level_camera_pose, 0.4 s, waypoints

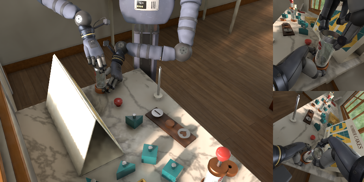R -169 654 929, 0 100 0, 46 0 -89, 44, tips 14 17 124, 24 75 126, 6 76 125, -11 43 56, -22 42 51. L -164 768 931, -65 67 -36, -44 5 89, 58, tips 15 -10 124, 24 -84 126, 6 -83 125, -10 -43 56, -22 -42 51. Base. Camera 787, 0 65 76, 100 0 0
R458664482500600500546500411044t500500500i500500500m500500500r500500500l500500500 L459692483435567464456505589058t500500500i500500500m500500500r500500500l500500500 B500500500

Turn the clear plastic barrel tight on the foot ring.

R458664482499600500474500403029t503518497i499491499m500490498 L459692483435567464455505589044t503470495i499514499m500515496
